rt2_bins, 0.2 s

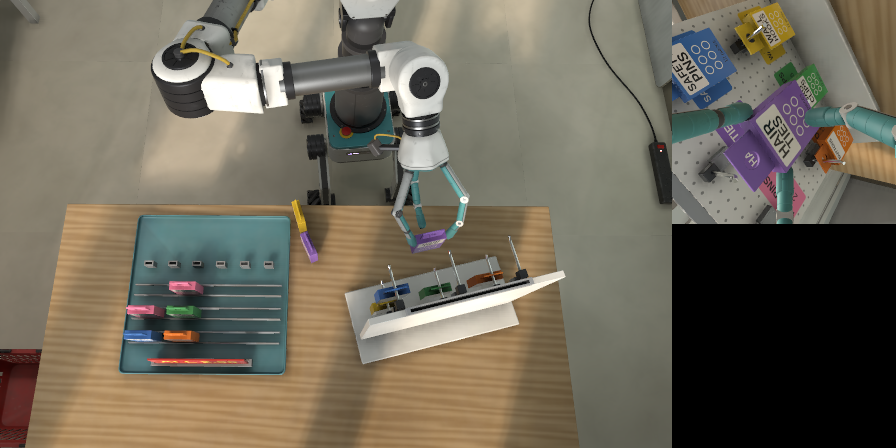R 646 27 253, 63 9 -77, -50 81 -32, 54, tips 0 -36 199, 23 13 198, -31 19 199. Base. Camera 890 -165 1139, -30 3 -95, 10 100 0

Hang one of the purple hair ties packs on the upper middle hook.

0 139 135 130 128 128 128 199 128 128 128 128 128 128 128 128 128 128 128 128
